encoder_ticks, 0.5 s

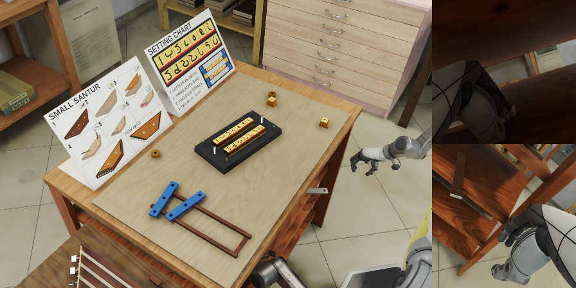R joints 32 103 -95 128 -34 -30 124, 393 -429 506, 9 1 -100, 99 8 9, 41, tips 14 23 134, 26 79 135, 7 80 135, -11 43 71. L joints 8 9 -14 92 -3 -15 32, 700 182 475, 65 -35 -67, -74 -9 -67, 0, tips 22 -48 87, 18 -53 135, 7 -47 81, -11 -43 72. Torso joints 397. Base. Camera 223 919 1843, 41 -59 -70, -82 -57 0
2411,3218,970,3506,1667,1702,3457,41,14,23,134,26,79,135,7,80,135,-11,43,71,2135,2147,1888,3093,2016,1879,2413,0,22,-48,87,18,-53,135,7,-47,81,-11,-43,72,397,0,0,2048

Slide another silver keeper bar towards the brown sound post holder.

2411,3218,970,3506,1668,1702,3457,41,14,23,134,26,79,135,7,79,135,-11,43,71,2129,2163,1843,3107,2029,1881,2409,0,22,-48,87,20,-41,130,7,-47,81,-11,-43,72,397,0,0,2048
